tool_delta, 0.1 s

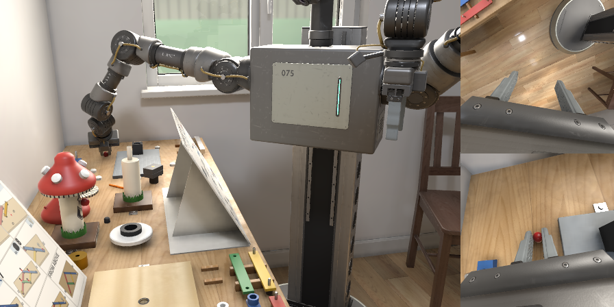R -504 496 1627, -18 74 64, 96 0 28, 18. L 320 204 808, 0 100 0, 46 0 89, 72. Camera 518, 0 30 95, 100 1 0

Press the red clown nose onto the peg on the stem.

R506501481501496501482 L500500500
